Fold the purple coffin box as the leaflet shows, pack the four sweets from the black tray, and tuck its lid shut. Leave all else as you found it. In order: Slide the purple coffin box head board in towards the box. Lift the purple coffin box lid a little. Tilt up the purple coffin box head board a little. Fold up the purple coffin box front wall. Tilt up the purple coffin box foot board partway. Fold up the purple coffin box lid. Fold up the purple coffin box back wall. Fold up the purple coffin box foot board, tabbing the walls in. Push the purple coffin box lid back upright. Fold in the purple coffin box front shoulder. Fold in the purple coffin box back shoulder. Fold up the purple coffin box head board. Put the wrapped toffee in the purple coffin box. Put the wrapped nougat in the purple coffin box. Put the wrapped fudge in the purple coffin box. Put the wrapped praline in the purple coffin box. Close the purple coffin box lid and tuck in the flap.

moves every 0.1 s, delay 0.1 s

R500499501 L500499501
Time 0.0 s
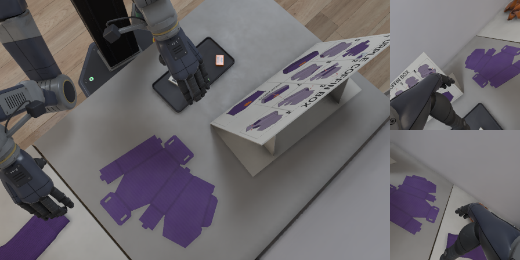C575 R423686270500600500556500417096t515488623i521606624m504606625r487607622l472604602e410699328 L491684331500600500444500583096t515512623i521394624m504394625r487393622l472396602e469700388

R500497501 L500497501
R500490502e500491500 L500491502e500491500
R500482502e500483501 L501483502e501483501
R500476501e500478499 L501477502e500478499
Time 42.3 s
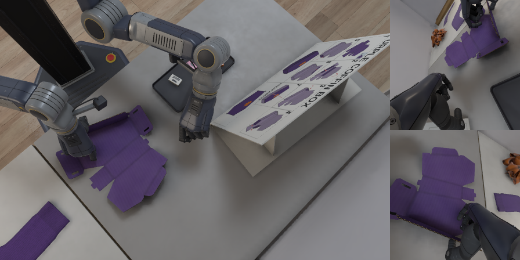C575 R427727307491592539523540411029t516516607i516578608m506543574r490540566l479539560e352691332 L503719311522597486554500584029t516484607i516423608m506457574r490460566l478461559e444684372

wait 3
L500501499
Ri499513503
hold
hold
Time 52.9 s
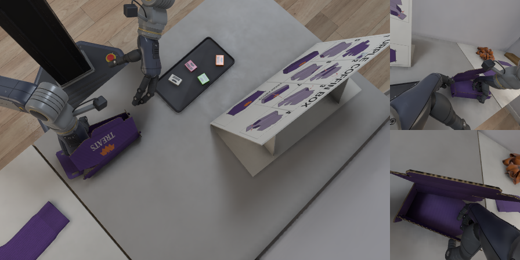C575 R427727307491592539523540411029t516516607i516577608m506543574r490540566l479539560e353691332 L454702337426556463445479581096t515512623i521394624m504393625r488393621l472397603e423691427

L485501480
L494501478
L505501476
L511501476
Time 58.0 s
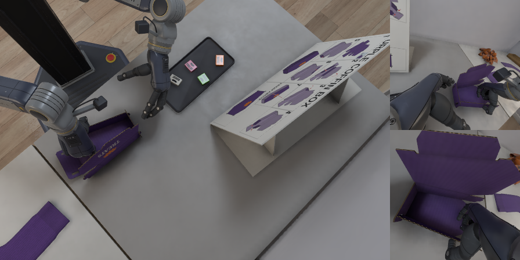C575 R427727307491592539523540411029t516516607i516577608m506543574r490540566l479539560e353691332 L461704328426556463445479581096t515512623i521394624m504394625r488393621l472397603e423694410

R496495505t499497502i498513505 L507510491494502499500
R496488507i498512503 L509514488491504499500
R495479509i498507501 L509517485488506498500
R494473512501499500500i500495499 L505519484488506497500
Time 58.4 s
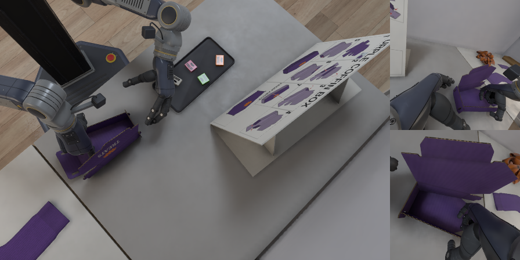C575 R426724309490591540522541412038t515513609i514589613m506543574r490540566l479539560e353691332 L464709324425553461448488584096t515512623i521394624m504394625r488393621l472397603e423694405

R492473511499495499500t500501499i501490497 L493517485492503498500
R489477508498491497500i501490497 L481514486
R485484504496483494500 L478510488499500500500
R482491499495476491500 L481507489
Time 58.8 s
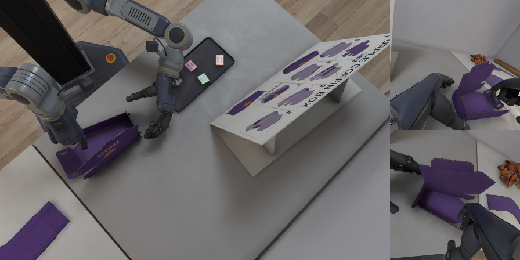C575 R423713312490592538530540413034t515514609i515582610m506543574r490540566l479539560e352691332 L461716317424550459453500588096t515512623i521394624m504394625r488393621l472397603e424694402

R479496495494471489500i500499500 L483506490
R478498493493468488500 L484505491
R477498492492467487500 L486504493
R477499492491467487500 L490503495
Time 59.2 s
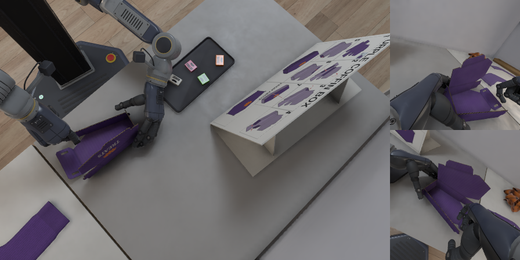C575 R414710310491596525569524432033t515514608i515580610m506543574r490540566l479539560e340694344 L454719312423550459453500588096t515512623i521394624m504394625r488393621l472397603e424694408

R477499492491467487500 L493502497
R477499492492467487500 L496502498
R478500492492468488500 L498501499
R479500492492470489500
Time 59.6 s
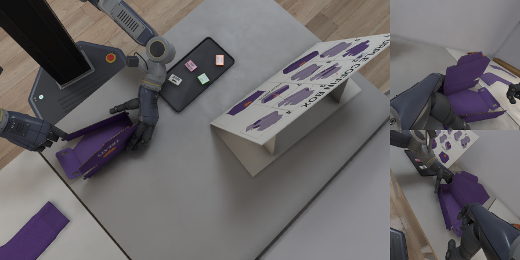C575 R405710306503599511596500473033t515514608i515580610m506543574r490540566l479539560e334693357 L450720310424550459453500588096t515512623i521394624m504394625r488393621l472397603e424694410

R482500494493474490500
R486499495495479492500 Lt500494502i500506502m500504500r500505500l500503502
R490500497497486495500 Lm500505500r500506500
R494500498498492497500 Lt500496501i500506501r500506500
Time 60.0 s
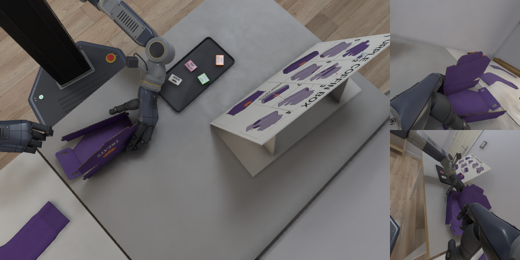C575 R398710303514599504598485509033t515514608i515580610m506543574r490540566l479539560e336694357 L450721310424550459453500588096t515512623i521394624m504394625r488393621l472397603e424694410

R497500500499496499500 Li500499500m500499500r500505500l500502501
Lt499494501i501500500m500499500
Lt499493501i500501500m500501500r500500501l500499500
Li500503501r500502500l500501500
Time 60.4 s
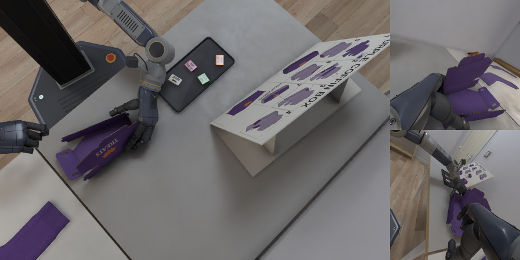C575 R396710302518598503596482521033t515514608i515580610m506543574r490540566l479539560e337694356 L450721310424550459453500588094t515507624i521398625m504397625r488401621l472402606e424694410

hold
Lt500498500i500502500m500502500r500503500l500502501
hold
R498500501 L500499501
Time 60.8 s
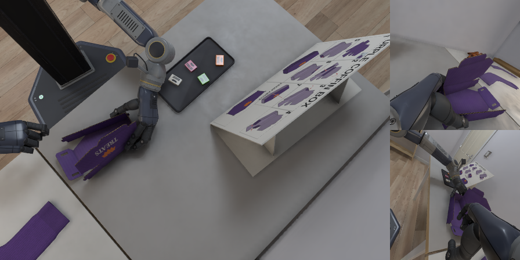C575 R396710302518598504596482521033t515514608i515580610m506543574r490540566l479539560e337694356 L450721310424550459453500588086t516501625i521401626m504399625r488403621l472403606e424694410

Lt499498500m500501500r500502500l500501501
Lt499500500
Ll500501501
Lt500502500
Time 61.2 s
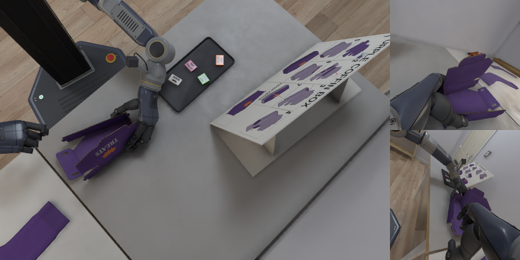C575 R396710302518598503596482521033t515514608i515580610m506543574r490540566l479539560e337694356 L450720310424550459453500588083t515499625i521403626m504400625r488405622l472404607e424694410

Rt505502502i500503501m500500501
Rt527515504i500519505m499499515r500499505l500500501
Rt548536497i503538503m497529545r498509534l499500516 Lt500502500i500499500r500495500l500495498
Rt550556482i508553491m497581544r494551554l493522540
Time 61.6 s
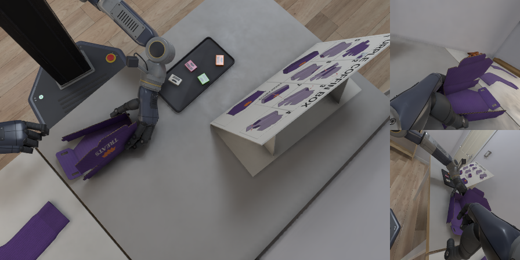C575 R396710302518598504596482521032t522517611i515585612m506543578r490540567l478539560e337694356 L450720310424550459453500588085t515502625i521403626m504401625r488405622l472405607e424694410

Rt527566468i508542485m499603515r493595532l482564537
Rt495560465i508521489m501579487r493595498l482581510
Rt485537477i505509492m501535481r498559477l484561487
Rt489514491i504503497m500508494
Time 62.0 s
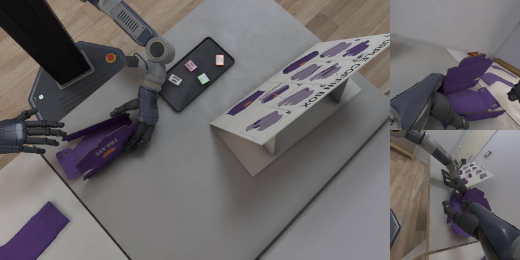C575 R396710302518598504596482521037t572587584i523639602m504640614r483624614l463594604e337694356 L450720310424550459453500588087t515504625i521402626m504401625r488401622l472400605e424694410

Rt495498505i502494505m500476515r501495504l498504496
Rt492488514i502484514m500420513r504446522l503478514
Rt484482518i502479517m501396473r507403499l514434510
Rt478482514i502477515m501421445r507408457l519420476
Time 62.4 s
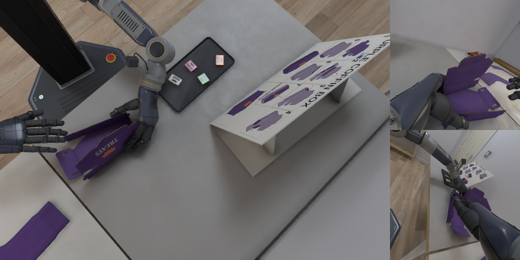C575 R396710302518598503596482521014t557598581i527634606m504618624r483629611l459616592e337694356 L450720310424550459453500588088t515504625i521402626m504401625r488401622l472400605e424694410

Rt482487507m501468448r502446442l515443453
Rt489493503i500490504r500488460l507480458
Rt495498500m500500493r501500484l503500482
Rt498498500i500498501m500501494l501501495
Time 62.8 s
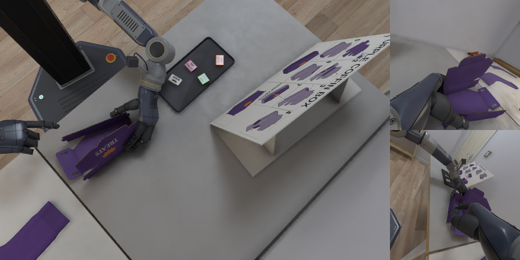C575 R396710302518598503596482521000t535580594i529612621m505539570r490537565l477537560e337694356 L450720310424550459453500588088t515504625i521402626m504401625r488401622l472400605e424694410

Lt500496500i500502500m500501500r500505500l500505502
hold
Rl500500499 Lt500496500
L499500501
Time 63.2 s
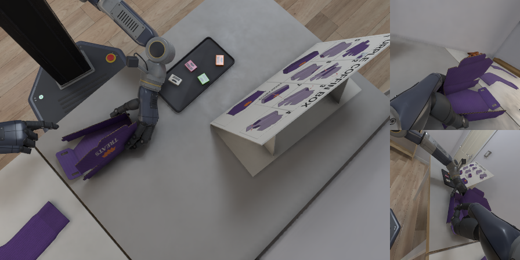C575 R396710302518598504596482521000t533578594i529610622m505540564r490537559l478538555e337694356 L450720310424550459453500588083t515501625i521403626m504401625r488404622l472404606e424694410

Lr500501500
Lm500501500
Li500501500r500501500
hold
Lt499499500
R500504500 Lt500497500i500501500m500501500
R500511500 Li500502500
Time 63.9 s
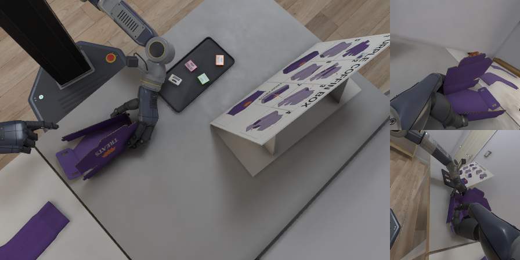C575 R396710302518598503596482521000t533578594i529610622m505540564r490537559l478538554e337694356 L450720310424550459453500588081t515499625i521404626m504402625r488406622l472405607e424694410

R500518501500500501500 Lt500496500r500501500l500501501
R500523501 Li500503500m500502500r500502500
R500522501 Ll500502501
R500515501 Lt500496500i500504500r500502500l500499500
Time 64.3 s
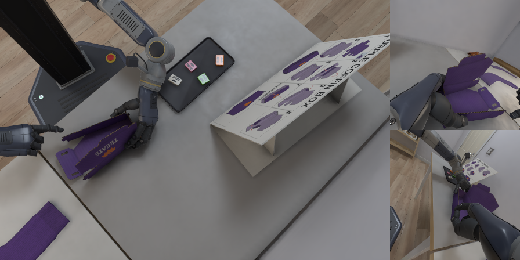C575 R396719302517599504596483521000t533578595i529610622m505540564r490537559l478538554e336693358 L450721310424550459453500588079t516498625i521404625m504404625r488407622l472405607e424694410

R500508501 Lm500501500l501500500
Lt500495500m500501500r500502500
R499500500 Lt500494500i500504501m500502500
hold
Li500505501m500502500r500501500
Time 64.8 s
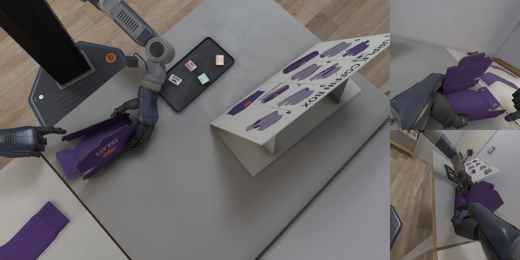C575 R396722302517599504596483521000t533578595i529610622m505540564r490537559l478538554e336693359 L450721310424550459453500588077t516498625i521405625m504406625r488409622l473405607e424694410

Ll499500500
hold
R501499499
R502499495 Li500504500l500501500
R504500490 L500500500
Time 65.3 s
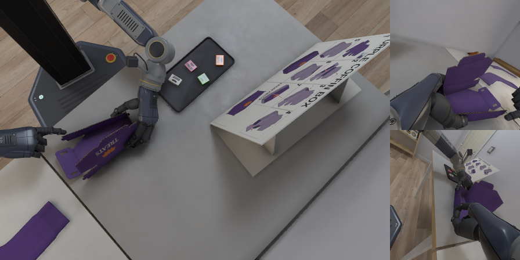C575 R396722301517599504596483521000t533578595i529610622m505540564r490537559l478538554e336693359 L450721310424550459453500588077t516498624i521405626m504407625r488410622l472406607e424694410

R506500487
R509499485 Lt498495500i500502500l500501500
R512499485 Lt498496500m500499500
R515500487i499501499 Lt497497500
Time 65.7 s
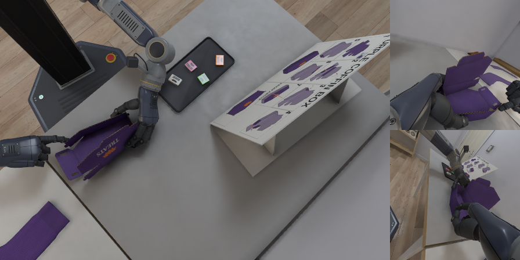C575 R400722295517599504596483521000t533578595i529610622m505540564r490537559l478538554e338694352 L450721310424550459452500588077t517499624i521406625m504407625r488410622l472408608e424694410

R516500490500500500500 Lt498498500
R513499495i499501499 Li500501500m500499500
R508497498
R497488500
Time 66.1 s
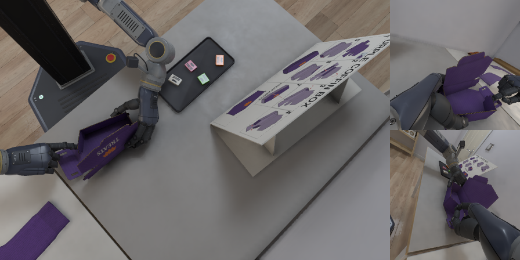C575 R406722291516599504596483521000t533578595i529610621m505540564r490537559l478538554e339694345 L451721310424550459452500588079t517500624i521406625m504406625r488410622l472409608e424694410

R488480501
R490485497 Lt498498500l500501500
R497494490
R501497477i500500501
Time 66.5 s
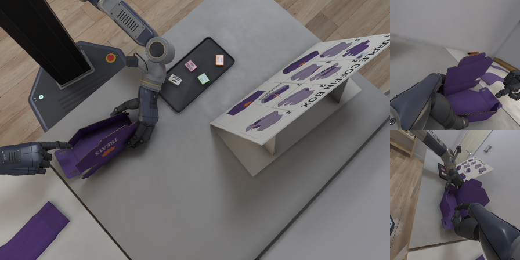C575 R403716290517599504596483521000t533578595i528610621m505540564r490537559l478538554e340694344 L450721310424550459453500588080t516501624i521407625m504406625r488410622l473409609e424694410

R502496466
R508496463 Ll500499500
R515498465i500499500
R525502475
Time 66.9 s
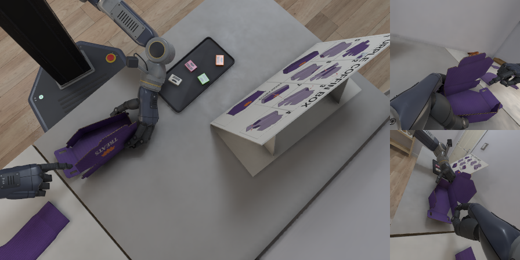C575 R406715275517599504596483521000t533578595i528610622m505540564r490537559l478538554e343692332 L450721310424550459453500588080t516501624i521407625m504406625r488410622l473410609e424694410

R531507486
R522514495
R508518502
R496513509
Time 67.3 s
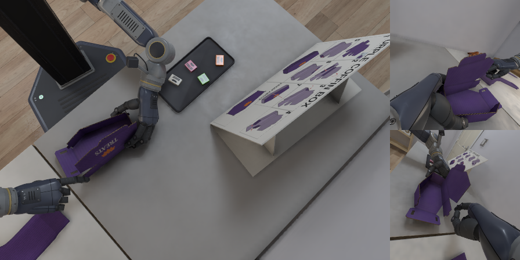C575 R416719269516599504596483521000t533578595i528610621m505540564r490537559l478538554e348689323 L450721310424550459453500588080t516501624i521407625m504406625r488410622l473408608e424694410

R489505514
R488500517
R490499520
R494500520
